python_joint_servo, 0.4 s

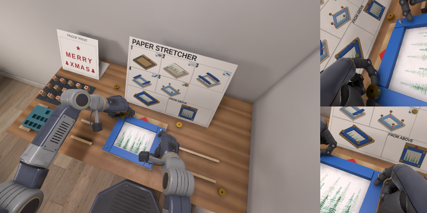R joints -9 -12 -4 100 15 -47 16, 407 -59 846, 1 43 -90, 100 -2 -1, 48, tips 16 4 124, 15 90 124, 6 43 74, -10 40 66, -22 39 59. L joints 1 10 -1 83 27 -67 -50, 482 124 835, 0 0 -100, -71 70 0, 7, tips 8 -32 107, 27 -62 109, 6 -45 69, -10 -42 61, -21 -40 56. Torso joints 686. Base. Camera 261 -104 1470, 45 12 -88, 33 -94 4
right.servo_j([-0.151, -0.213, -0.068, 1.751, 0.253, -0.814, 0.284])
right.gripper.move(0.048)
right.move_thumb(0.016, 0.004, 0.124)
right.move_index(0.015, 0.090, 0.124)
right.move_middle(0.006, 0.043, 0.074)
right.move_ring(-0.010, 0.040, 0.066)
right.move_little(-0.022, 0.039, 0.059)
left.servo_j([0.019, 0.175, -0.010, 1.445, 0.479, -1.175, -0.873])
left.gripper.move(0.007)
left.move_thumb(0.008, -0.032, 0.107)
left.move_index(0.027, -0.062, 0.109)
left.move_middle(0.006, -0.045, 0.069)
left.move_ring(-0.010, -0.042, 0.061)
left.move_little(-0.021, -0.040, 0.056)
torso.move(0.686)
base.move(0.000, 0.000, 0.000)

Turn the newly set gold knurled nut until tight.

right.servo_j([-0.152, -0.214, -0.069, 1.731, 0.252, -0.808, 0.281])
right.gripper.move(0.050)
right.move_thumb(0.013, 0.002, 0.123)
right.move_index(0.014, 0.090, 0.124)
right.move_middle(0.006, 0.043, 0.075)
right.move_little(-0.022, 0.039, 0.060)
left.servo_j([0.020, 0.178, -0.010, 1.442, 0.480, -1.176, -0.875])
left.gripper.move(0.010)
left.move_thumb(0.003, -0.029, 0.106)
left.move_index(0.031, -0.064, 0.108)
left.move_middle(0.006, -0.045, 0.068)
left.move_little(-0.021, -0.040, 0.055)
